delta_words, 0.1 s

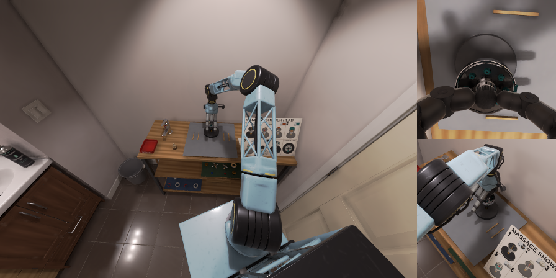R 26 756 908, 0 100 -1, -4 -1 -100, 25, tips 0 -26 158, 30 124 157, 0 22 160, -30 124 157. Camera 909, 0 73 68, 100 0 0

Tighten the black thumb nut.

R left 1 down 1 cw 19 close 17t500506497i500492506m500489495r500493506
